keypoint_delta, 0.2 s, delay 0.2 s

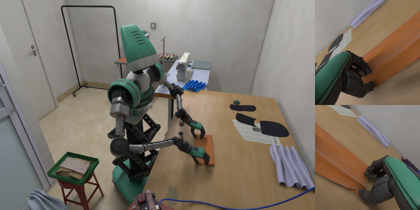R 258 910 859, 26 97 -1, 96 -26 -7, 33, tips 16 25 124, 21 73 126, 4 74 125, -12 75 122, -27 77 110. L 283 914 1091, 17 98 -5, -95 18 25, 21, tips 15 -32 124, 21 -67 126, 4 -67 125, -13 -68 122, -27 -70 109. Base. Camera 1731, -1 51 86, 100 1 0

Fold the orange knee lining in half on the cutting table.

R500502500496501499505499499t500499500i500500500m500500500r500500500l500500500 L508500501495501501504500498t500501501i500500500m500500500r500500500l500500500 B500500500
